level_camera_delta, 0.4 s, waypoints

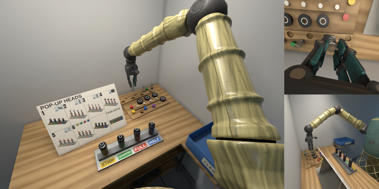R -74 522 785, 0 100 1, -94 1 -33, 20. Base. Camera 712, 0 63 78, 100 0 0

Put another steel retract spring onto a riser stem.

R478478347498485500489 B500500500
